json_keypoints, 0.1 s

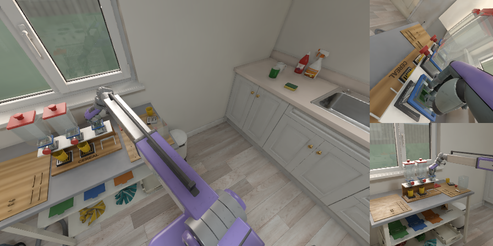R 867 197 218, 18 1 -98, 13 99 3, 0, tips 15 40 122, 24 55 121, 6 54 122, -8 29 65, -16 31 56. Base. Camera 23 125 874, 58 -41 -71, -58 -82 0
{"arm": {"points": [844.6, 195.8, 335.9, 865.2, 186.8, 217.6, 867.8, 206.6, 218.2], "thumb": [14.7, 40.4, 121.6], "index": [23.9, 55.0, 121.1], "middle": [5.9, 54.4, 122.4], "ring": [-7.7, 28.8, 64.7], "little": [-16.5, 31.3, 56.3]}, "base": [0.0, 0.0, 0.000]}

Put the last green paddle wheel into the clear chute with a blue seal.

{"arm": {"points": [844.9, 195.5, 334.3, 865.3, 185.3, 216.0, 868.1, 207.4, 216.7], "thumb": [14.7, 38.4, 121.6], "index": [23.8, 56.0, 121.2], "middle": [6.0, 56.3, 122.7], "ring": [-7.7, 28.8, 63.7], "little": [-16.5, 31.3, 57.6]}, "base": [-0.1, -0.1, 0.000]}
